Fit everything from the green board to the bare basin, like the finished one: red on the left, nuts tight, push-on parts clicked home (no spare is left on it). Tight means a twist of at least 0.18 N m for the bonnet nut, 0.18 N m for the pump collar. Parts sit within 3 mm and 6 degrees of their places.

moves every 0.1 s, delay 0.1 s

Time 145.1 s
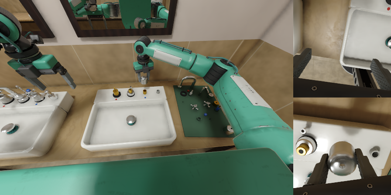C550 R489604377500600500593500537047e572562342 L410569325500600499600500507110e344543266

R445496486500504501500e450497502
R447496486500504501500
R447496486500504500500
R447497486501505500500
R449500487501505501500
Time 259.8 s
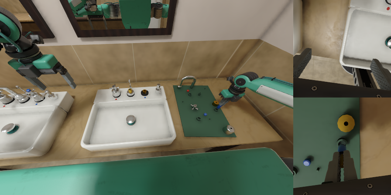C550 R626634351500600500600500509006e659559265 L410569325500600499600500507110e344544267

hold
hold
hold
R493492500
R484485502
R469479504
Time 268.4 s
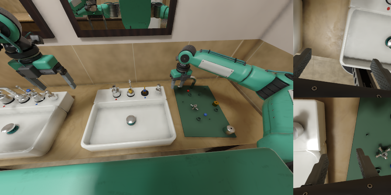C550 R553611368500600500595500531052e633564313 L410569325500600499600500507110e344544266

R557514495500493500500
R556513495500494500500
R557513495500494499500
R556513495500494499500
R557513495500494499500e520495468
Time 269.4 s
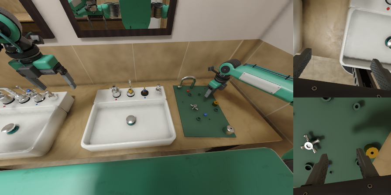C550 R613627365500600500586500551052e655562279 L410569325500600499600500507110e343544266

R544523496500494500500
R531531497
R517529498
R506521499
R500510499
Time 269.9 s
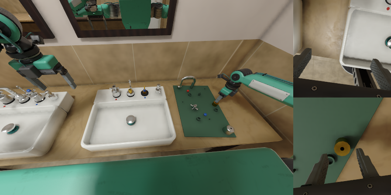C550 R630640364499600500582501557052e656563276 L410569325500600499600500507110e343544266

hold
R499499499
R499499499
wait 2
R499499499
R498499499
R498499499
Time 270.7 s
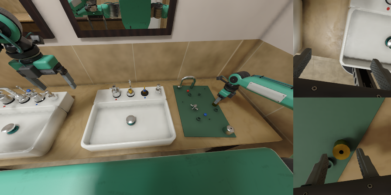C550 R630642364500600500582500557052e656564276 L410569325500600499600500507110e343544266

hold
hold
R500504499500500499500
R500509499
R500515499
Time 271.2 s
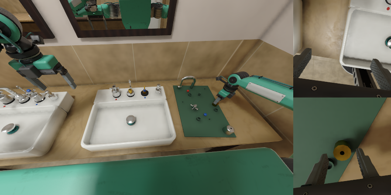C550 R629644364500600500582500557052e655564277 L410569325500600499600500507110e343544266

R500517500
R499515499
R499509499
R500504499
hold
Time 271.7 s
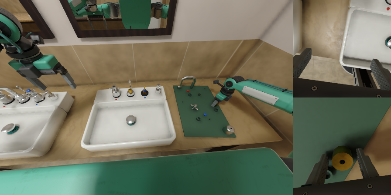C550 R629651364500600500582500557052e655566278 L410569325500600499600500507110e343544266

hold
R499498499500500500460
R499498499500500500460
R500499499501500500460
R500499499501500500490
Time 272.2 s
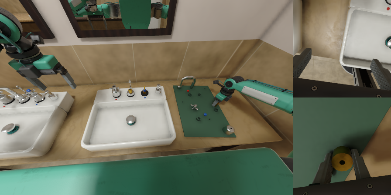C550 R629651364500600500582500557034e655566278 L410569325500600499600500507110e343544266

R500498499500500500490
R500492500500500500490
R499485500
R499483499
R499485498
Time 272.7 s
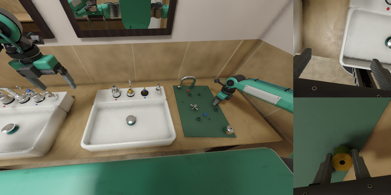C550 R629646364500600500582499557034e655565277 L410569325500600499600500507110e343544266

R500491499
R500496499
hold
hold
R494492499
R485485500e498497507
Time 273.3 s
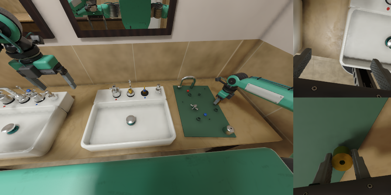C550 R629644364500600500582500557034e655565276 L410569325500600499600500507110e343544266

R470479502e497495510
R458477503500498500500
R454478502499492500500
R455481502499485500500
R453481502500484500500
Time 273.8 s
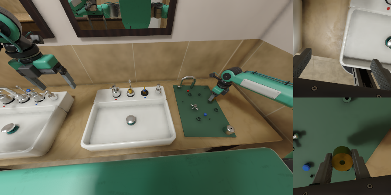C550 R611634365501600500578499563034e653563283 L410569325500600499600500507110e344544266

R450481503500486500500
R446480503500487501500
R446480503500488501500
R445480503500489500500e480499533
R446480503500489500500
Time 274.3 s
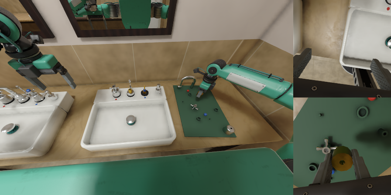C550 R585624366500600500560500580034e645564297 L410569325500600499600500507110e344544266

R446480503500489500500
R446480502500489501500
R447480502500489501500
R447479503500489500500e468495534
R446479503500489500500e464493535
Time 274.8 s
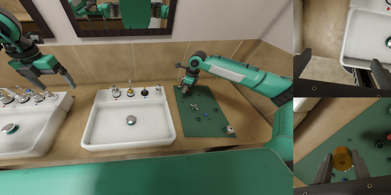C550 R557614368500600500542500591034e631564315 L410569325500600499600500507110e344544266

R446480503500489500500
R446481502500489500500
R447480503500489501500
R448480502500488501500
R448480502500487501500e455489525
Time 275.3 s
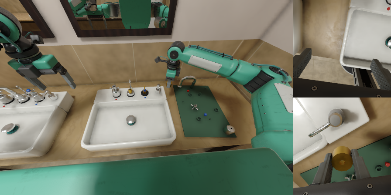C550 R529604369500600500523500597034e610561330 L410569325500600499600500507110e344544266

R450484502500485500500
R452489502500484500500
R452498502501488500500
R455508502501494501500
R467524501
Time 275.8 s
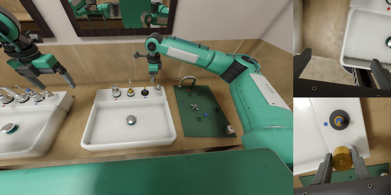C550 R502599370501600500499500600034e587558339 L410568325500600499600500507110e344543266

R483534501
R495532500500500500500e494513500
R501520499e497506500
R502508499e498504500
hold
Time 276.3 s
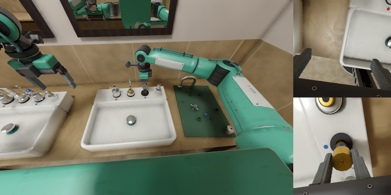C550 R495613371501600500498500600034e583564340 L410569325500600499600500507110e344544266

hold
hold
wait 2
R502499498
R503499498
hold
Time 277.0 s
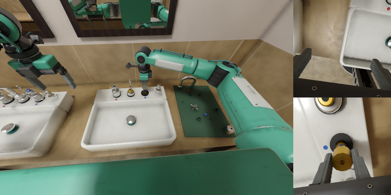C550 R496613371501600500499500600034e584564340 L410569325500600499600500507110e344544266

hold
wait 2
R500500499
R500501499
R500503498
R501504498
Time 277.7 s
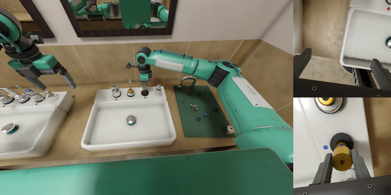C550 R496614371501600500499500600034e584565340 L410569325500600499600500507110e344544266

R501505499
R501504499
R501504499
R501504499
R501505499
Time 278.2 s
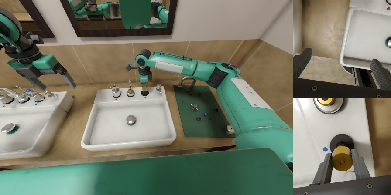C550 R495617371501600500499500600034e584566339 L410569325500600499600500507110e344544266

R501505499
R501505499
R501505499
R501505499
R501504499
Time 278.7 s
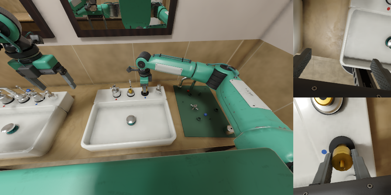C550 R495620371501600500499500600034e584568339 L410569325500600499600500507110e344544266

R502504499
R501505499
R502504499
hold
hold
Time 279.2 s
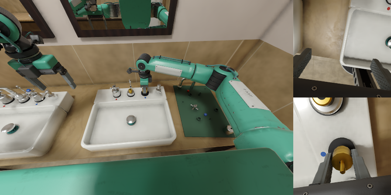C550 R495622371500600500499500600034e584569339 L410569325500600499600500507110e344544266

R501499500500500500500
hold
hold
hold
R501499499
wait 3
R501499499500504500507
R502501499500522500500
R502503499500542500500
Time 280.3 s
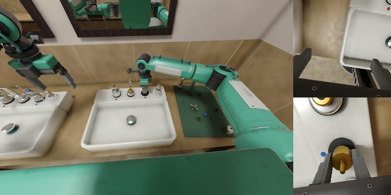C550 R495622371500600500504500600034e584570339 L410569325500600499600500507110e344544266

R502503499500553500500
R502503499500555500500e498508499
R502503499500555499500
R502503498501557499500
R502503498501556500500e498508499
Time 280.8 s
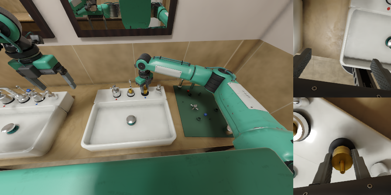C550 R495622371500600500583500556035e583573339 L410569325500600499600500507110e344544266

R502503498501556500500
R501503498500556500500
R501503498500556500500
R501503498500556500500e498509498
R501503498500556500500
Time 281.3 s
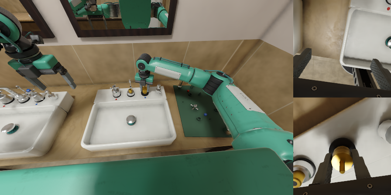C550 R495622371500600500592500460035e583577338 L410569325500600499600500507110e344544266

R501503498500556500500
R501503498500556500500
R501503498500556500500e496511498
R501503498500552499500
R501503498500533499500
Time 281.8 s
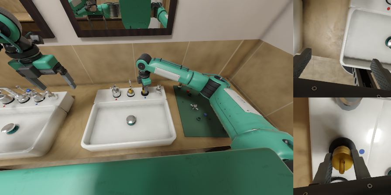C550 R496622371500600500516500401034e581582337 L410569325500600499600500507110e344544266

R501503499500513500500
R500503499500503500500
hold
hold
R501499500
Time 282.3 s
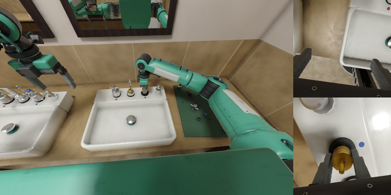C550 R496622371501600500496500400034e581583337 L410569325500600499600500507110e344544266

hold
hold
hold
R501499499
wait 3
R501499499500500500510
R501499499500500500508
hold
hold
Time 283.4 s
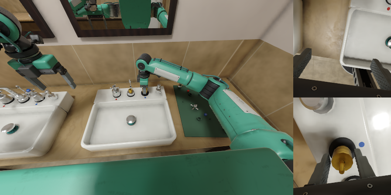C550 R496622371501600500496500400042e581583336 L410569325500600499600500507110e344544266

hold
R501501499500486500500
R501503499500463500500
R501503499500448500500
R501500499500444501500e502489503
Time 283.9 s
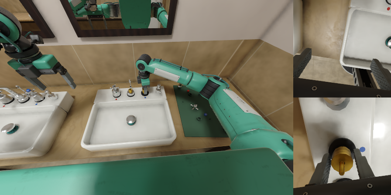C550 R496623371501600500538500408042e582582337 L410569325500600499600500507110e344544266

R501499499499443500500
R501499499499443500500
R501499499499443500500
R501499499500443501500e502490502
R501499499500443500500
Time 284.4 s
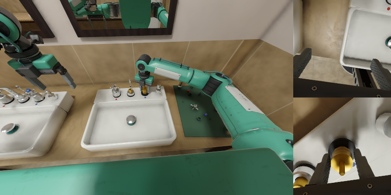C550 R496623371500600500599500485042e583576338 L410569325500600499600500507110e344544266

R501499499499443500500
R501499499499444500500
R501499499500443500500
R501499499500443500500e500491502
R501499499499443500500
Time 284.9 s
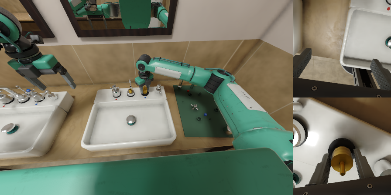C550 R495623371501600500563499577042e583572339 L410569325500600499600500507110e344544266

R501498500499443500500
R501499499500443500500
R501499499500443500500e500493501
R501499499500443500500
R501499499499443500500
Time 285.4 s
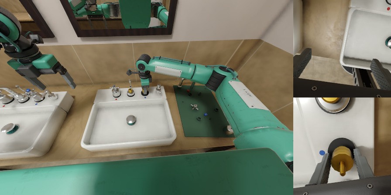C550 R496623371501600500467500594042e584569339 L410569325500600499600500507110e344544266

R501499499499443500500
R501499499500442501500e500494501
R501499499500443501500
R501499499500444500500
R501499499500443500500
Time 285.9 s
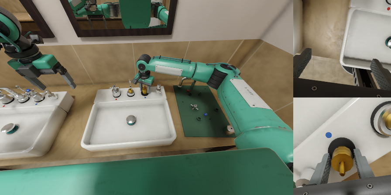C550 R496623371500600500402500520042e584566339 L410569325500600499600500507110e344544266

R501499499500444500500e499494501
R501499499500443500500
R501499499499443500500
R501499499499443500500
R501499500500458500500
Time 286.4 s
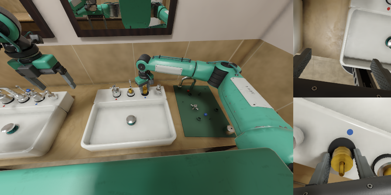C550 R496623371501600500432500427042e584564340 L410569325500600499600500507110e344544266

R501499499500479500500
hold
R501499499500500501489
hold
hold
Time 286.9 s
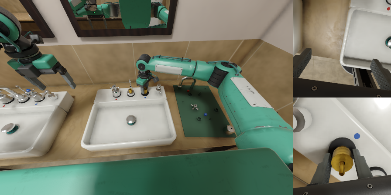C550 R496623371500600500447500415034e584564340 L410569325500600499600500507110e344544266

hold
hold
R501499499500514500500e497498501
R501499499501537500500
R501499499501552500500
R501499499501557500500
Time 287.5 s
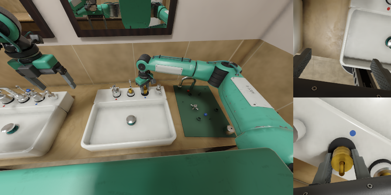C550 R496623371500600500416500446035e584565340 L410569325500600499600500507110e344544266

R501499499501557500500e498503500
R501499499501558499500
R501499499500557499500
R501499499500557500500e498504500
R501499499501557499500
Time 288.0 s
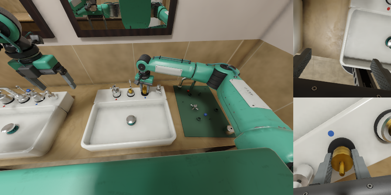C550 R495623371500600500411500545035e584567339 L410569325500600499600500507110e344544266

R501499499501557499500
R501499499500558500500
R501499499500558500500e497505500
R501499499500558500500
R501500499501557500500
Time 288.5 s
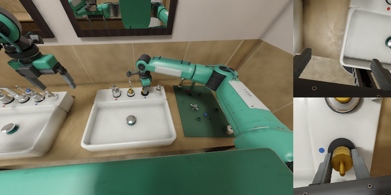C550 R495623371500600500494500600035e584570339 L410569325500600499600500507110e344544266

R501500499501557500500e499506499
R501500499501557500500
R501500499501558500500
R501500499501557500500e498507499
R501500499501557500500
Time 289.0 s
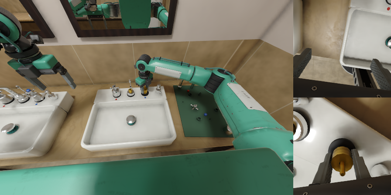C550 R495623371500600499582500557035e583573338 L410569325500600499600500507110e344544266

R501500499501558500500
R501500499501557500500
R501500499501557499500e497507499
R501500499501557499500
R501500499501558499500
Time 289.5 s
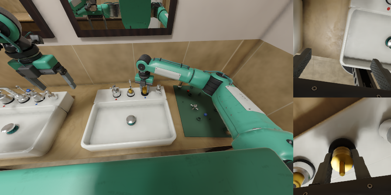C550 R495623371500600500591500458035e583578338 L410569325500600499600500507110e344544266

R501500499501557499500e496507499
R501500499500558500500
R501500499500557500500
R501500499500556500500
R501500499500542500500
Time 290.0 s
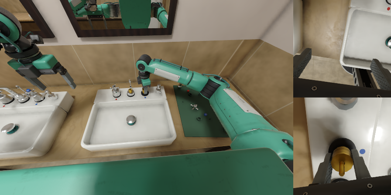C550 R496623371500600500511500401035e581583336 L410569325500600499600500507110e344544266

R501500499500521500500
hold
hold
R501500499500500500510
R501500499500500500508e500497501
